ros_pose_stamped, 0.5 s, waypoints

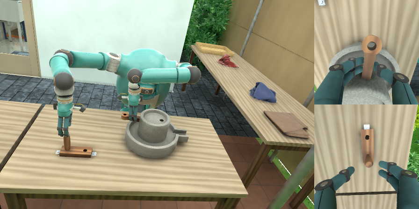R 601 -377 144, -1 0 -100, 100 0 -1, 55, tips 0 -37 145, 12 36 146, -12 36 147. L 460 -79 136, 2 9 -100, -99 11 -1, 16, tips 0 20 145, 12 -12 146, -12 -14 146. Base. Camera 1370 -156 778, -84 17 -51, 10 98 17
right_pose: {position: {x: 0.6014, y: -0.3773, z: 0.1438}, orientation: {x: -0.708, y: -0.706, z: 0.002, w: 0.002}}
right_gripper: {position: 0.0555}
right_thumb: {thumb_x: 0.0000, thumb_y: -0.0369, thumb_z: 0.1455}
right_index: {index_x: 0.0115, index_y: 0.0357, index_z: 0.1462}
right_middle: {middle_x: -0.0115, middle_y: 0.0357, middle_z: 0.1465}
left_pose: {position: {x: 0.4596, y: -0.0790, z: 0.1362}, orientation: {x: -0.667, y: 0.744, z: 0.029, w: 0.038}}
left_gripper: {position: 0.0159}
left_thumb: {thumb_x: 0.0000, thumb_y: 0.0197, thumb_z: 0.1455}
left_index: {index_x: 0.0115, index_y: -0.0124, index_z: 0.1457}
left_middle: {middle_x: -0.0115, middle_y: -0.0143, middle_z: 0.1455}
base: {forward: 0.0000, left: 0.0000, turn_left: 0.000}

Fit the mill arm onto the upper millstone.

right_pose: {position: {x: 0.6024, y: -0.3770, z: 0.1426}, orientation: {x: -0.708, y: -0.706, z: 0.003, w: 0.003}}
right_thumb: {thumb_x: 0.0000, thumb_y: -0.0366, thumb_z: 0.1458}
right_index: {index_x: 0.0115, index_y: 0.0361, index_z: 0.1462}
right_middle: {middle_x: -0.0115, middle_y: 0.0360, middle_z: 0.1465}
left_pose: {position: {x: 0.4830, y: -0.0760, z: 0.1365}, orientation: {x: -0.724, y: 0.689, z: 0.026, w: 0.040}}
left_gripper: {position: 0.0008}
left_thumb: {thumb_x: 0.0000, thumb_y: -0.0090, thumb_z: 0.1319}
left_index: {index_x: 0.0115, index_y: 0.0024, index_z: 0.1389}
left_middle: {middle_x: -0.0115, middle_y: 0.0029, middle_z: 0.1377}
base: {forward: 0.0000, left: 0.0001, turn_left: 0.000}
